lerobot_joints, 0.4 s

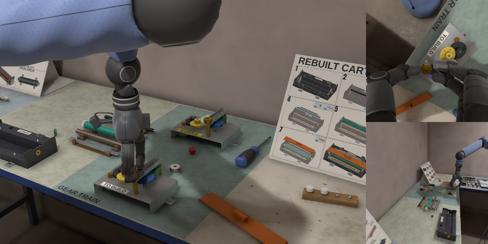R joints 110 54 -121 133 -72 -2 113, 544 -294 92, 0 0 -100, 61 79 0, 24, tips 0 -24 159, 15 22 160, -15 22 160. Torso joints 701. Base. Camera 30 -1209 727, 53 73 -44, 80 -60 -4
{"j1.pos": 109.8, "j2.pos": 54.4, "j3.pos": -120.8, "j4.pos": 133.4, "j5.pos": -71.8, "j6.pos": -1.8, "j7.pos": 113.3, "grip.pos": 15, "thumb_x.pos": 0.0, "thumb_y.pos": -24.2, "thumb_z.pos": 158.7, "index_x.pos": 15.2, "index_y.pos": 22.1, "index_z.pos": 159.8, "middle_x.pos": -15.2, "middle_y.pos": 21.7, "middle_z.pos": 159.9, "t1.pos": 700.7, "forward.pos": 0.0, "left.pos": 0.0, "turn_left.pos": 0.0}

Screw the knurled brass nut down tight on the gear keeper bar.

{"j1.pos": 109.8, "j2.pos": 54.0, "j3.pos": -121.2, "j4.pos": 133.4, "j5.pos": -71.7, "j6.pos": -2.1, "j7.pos": 69.2, "grip.pos": 15, "thumb_x.pos": 0.0, "thumb_y.pos": -23.2, "thumb_z.pos": 158.7, "index_x.pos": 15.2, "index_y.pos": 22.3, "index_z.pos": 159.7, "middle_x.pos": -15.2, "middle_y.pos": 21.8, "middle_z.pos": 159.8, "t1.pos": 702.5, "forward.pos": 0.0, "left.pos": 0.0, "turn_left.pos": 0.0}
